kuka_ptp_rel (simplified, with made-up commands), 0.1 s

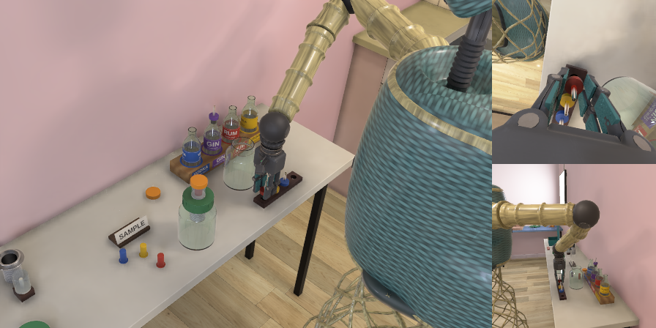R joints 97 42 47 131 67 59 16, 486 -147 59, 1 0 -100, 98 -20 1, 30. Torso joints 801. Base. Camera -40 1032 1197, 35 -69 -63, -85 -51 8

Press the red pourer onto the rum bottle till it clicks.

PTP_REL {A1 2.40, A2 0.98, A3 0.94, A4 1.25, A5 2.87, A6 1.14, A7 -1.27}
GRIP(0.0)
SET_torso({t1 -3.8})
